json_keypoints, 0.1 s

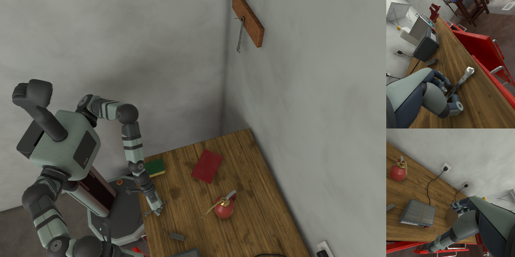R 569 -396 1390, 0 0 -100, 100 0 0, 81, tips 13 -10 103, 18 89 104, 3 90 105, -11 90 102. L 469 -132 1000, 1 0 -100, -70 72 0, 12, tips 14 -22 90, 14 -57 91, 6 -36 62, -9 -33 55. Camera 810 -449 2327, -17 51 -84, 97 23 -6
{"right": {"points": [569.5, -396.2, 1509.9, 519.0, -395.9, 1390.0, 619.6, -395.9, 1389.8], "thumb": [12.5, -10.3, 103.3], "index": [17.8, 89.0, 104.3], "middle": [3.3, 89.6, 105.3], "ring": [-10.6, 89.9, 102.2]}, "left": {"points": [467.9, -132.8, 1120.0, 458.0, -121.0, 1000.0, 480.2, -143.9, 1000.1], "thumb": [14.5, -22.0, 90.4], "index": [14.4, -56.5, 91.4], "middle": [5.6, -36.4, 62.0], "ring": [-8.7, -33.4, 55.0]}}

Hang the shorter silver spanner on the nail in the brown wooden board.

{"right": {"points": [569.3, -396.1, 1510.1, 518.9, -395.9, 1390.2, 619.5, -395.9, 1390.1]}, "left": {"points": [467.9, -132.6, 1119.9, 457.9, -120.6, 999.9, 480.3, -143.8, 1000.0], "thumb": [14.5, -23.0, 90.5], "index": [13.8, -56.5, 91.9], "middle": [5.2, -36.5, 61.5], "ring": [-8.7, -33.6, 54.8]}}
